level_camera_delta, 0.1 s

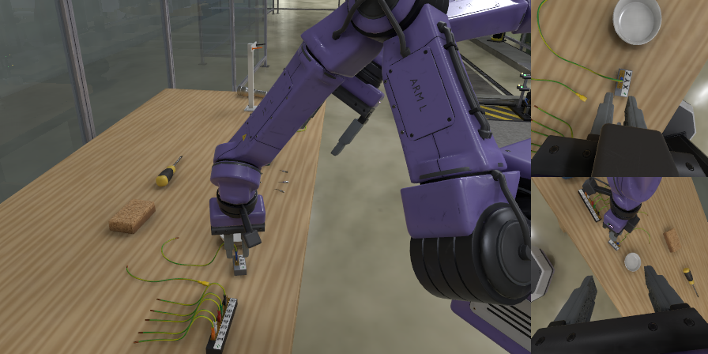R 100 281 741, -55 83 -6, -75 -47 46, 70. L -54 495 692, -4 96 28, 99 0 13, 20. Camera 563, 0 44 90, 100 0 0

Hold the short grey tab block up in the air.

R500500500 L497519513
